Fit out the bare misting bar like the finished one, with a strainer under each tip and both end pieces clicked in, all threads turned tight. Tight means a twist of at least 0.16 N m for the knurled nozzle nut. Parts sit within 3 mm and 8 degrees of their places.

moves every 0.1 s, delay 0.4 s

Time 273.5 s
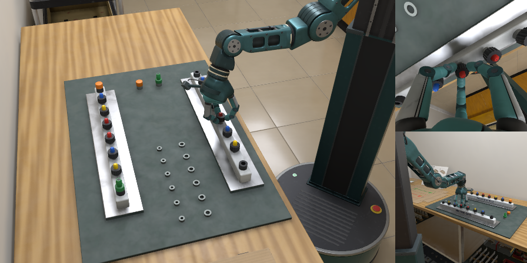C541 R521714509513598512568482571023t500482652i518510652m482510652e589648534

R500500500500501500500t500510495i487492493m513492493
R500500500500502500500t500503498i496497498m505497498
R500499500500498500500t500499500i501500500m499500500
R500499500500490500500t500499500m499501500
R501499500500470499500t500499500i501501500m498501500
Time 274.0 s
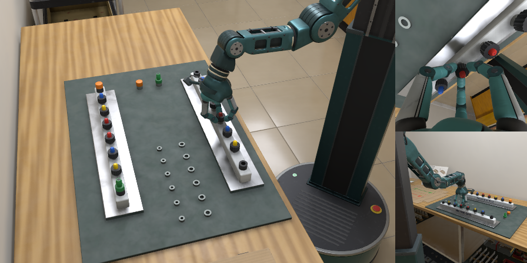C541 R521714509514598510582482555023t500482652i518510652m482510652e590649534

R502499499500451499500t500498500i502501500m498501500
R502499499500442500500t500495500i504502500m496502500
R502499500500440500500t500494500
R502499500500439500500t500496500i501501500m499501500
R501500500500439500500
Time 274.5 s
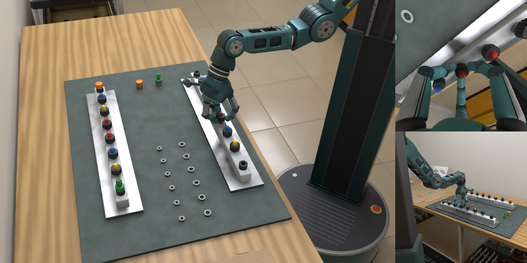C541 R521714509512598513570482569027t500479653i520511652m480511652e589648534

R501500500501440500500
R501499501502440501500
R502499501502440502500
R502500501502440502500
R501500501501439501500
